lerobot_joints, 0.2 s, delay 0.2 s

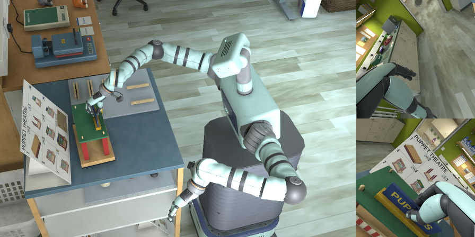R joints 101 55 -70 80 88 -79 74, 693 -159 201, 9 2 -100, 100 3 9, 1, tips 13 31 104, 17 44 106, 4 46 105. L joints 130 113 -109 127 -132 86 -137, 462 403 203, 0 0 -100, -91 -42 0, 81, tips 13 10 103, 18 -89 104, 3 -90 105. Torso joints 169. Base. Camera 721 1164 1525, -20 -66 -72, -96 27 3
{"right_j1.pos": 100.7, "right_j2.pos": 54.6, "right_j3.pos": -70.3, "right_j4.pos": 80.1, "right_j5.pos": 88.2, "right_j6.pos": -78.7, "right_j7.pos": 74.1, "right_grip.pos": 2, "right_thumb_x.pos": 12.7, "right_thumb_y.pos": 30.9, "right_thumb_z.pos": 104.3, "right_index_x.pos": 17.2, "right_index_y.pos": 44.4, "right_index_z.pos": 106.1, "right_middle_x.pos": 3.6, "right_middle_y.pos": 45.6, "right_middle_z.pos": 104.7, "left_j1.pos": 130.2, "left_j2.pos": 112.9, "left_j3.pos": -109.0, "left_j4.pos": 127.3, "left_j5.pos": -132.2, "left_j6.pos": 85.9, "left_j7.pos": -137.3, "left_grip.pos": 100, "left_thumb_x.pos": 12.7, "left_thumb_y.pos": 10.3, "left_thumb_z.pos": 103.3, "left_index_x.pos": 17.8, "left_index_y.pos": -89.0, "left_index_z.pos": 104.3, "left_middle_x.pos": 3.4, "left_middle_y.pos": -89.5, "left_middle_z.pos": 105.2, "t1.pos": 168.8, "forward.pos": 0.0, "left.pos": 0.0, "turn_left.pos": 0.0}

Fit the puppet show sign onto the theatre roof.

{"right_j1.pos": 100.7, "right_j2.pos": 54.6, "right_j3.pos": -70.3, "right_j4.pos": 80.1, "right_j5.pos": 88.2, "right_j6.pos": -78.8, "right_j7.pos": 74.1, "right_grip.pos": 9, "right_thumb_x.pos": 12.4, "right_thumb_y.pos": 27.6, "right_thumb_z.pos": 104.2, "right_index_x.pos": 17.1, "right_index_y.pos": 49.0, "right_index_z.pos": 106.9, "right_middle_x.pos": 3.6, "right_middle_y.pos": 49.4, "right_middle_z.pos": 104.8, "left_j1.pos": 130.2, "left_j2.pos": 112.9, "left_j3.pos": -109.0, "left_j4.pos": 127.3, "left_j5.pos": -132.2, "left_j6.pos": 85.9, "left_j7.pos": -137.3, "left_grip.pos": 100, "left_thumb_x.pos": 12.7, "left_thumb_y.pos": 10.3, "left_thumb_z.pos": 103.3, "left_index_x.pos": 17.8, "left_index_y.pos": -89.0, "left_index_z.pos": 104.3, "left_middle_x.pos": 3.4, "left_middle_y.pos": -89.5, "left_middle_z.pos": 105.2, "t1.pos": 168.8, "forward.pos": -0.2, "left.pos": 0.2, "turn_left.pos": 0.0}
